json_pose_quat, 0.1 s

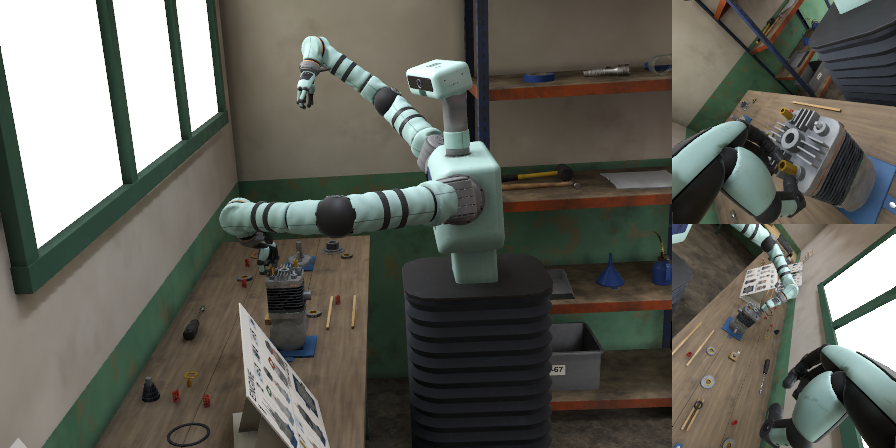R 440 -438 551, 9 -2 -100, 34 94 1, 12, tips 14 22 91, 14 57 92, 6 36 63. L 504 153 223, -2 2 -100, 33 94 1, 5, tips 15 -27 91, 15 -53 92, 5 -37 62. Base. Camera 191 1995 886, 7 -96 -28, -100 -5 -7
{"right": {"position": [0.440, -0.438, 0.551], "rotation": [0.046, 0.172, 0.984, -0.005], "gripper": 0.012, "thumb": [0.014, 0.022, 0.091], "index": [0.014, 0.057, 0.092], "middle": [0.006, 0.036, 0.063]}, "left": {"position": [0.504, 0.153, 0.223], "rotation": [0.009, -0.170, -0.985, -0.006], "gripper": 0.005, "thumb": [0.015, -0.027, 0.091], "index": [0.015, -0.053, 0.092], "middle": [0.005, -0.037, 0.062]}, "base": [0.000, 0.000, 0.000]}

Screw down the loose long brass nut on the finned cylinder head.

{"right": {"thumb": [0.015, 0.021, 0.090], "middle": [0.006, 0.036, 0.062]}, "left": {"position": [0.504, 0.153, 0.224], "rotation": [0.004, -0.129, -0.992, -0.002], "thumb": [0.015, -0.029, 0.091], "index": [0.015, -0.054, 0.091]}, "base": [0.000, 0.000, 0.001]}
